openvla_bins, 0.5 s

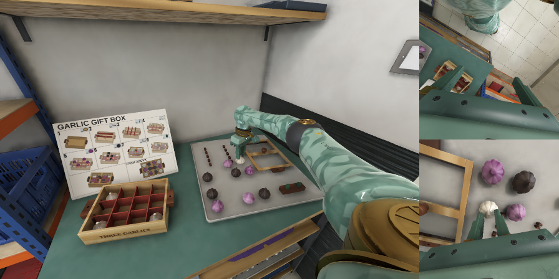R 150 76 788, 1 85 52, -74 36 -57, 24. L -260 111 43, 0 85 53, -76 34 -55, 110. Base. Head -40 32. Camera 534, 0 -85 -53

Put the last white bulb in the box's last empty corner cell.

128 128 129 128 128 128 0 128 128 128 128 128 128 255 128 128 128 128 128
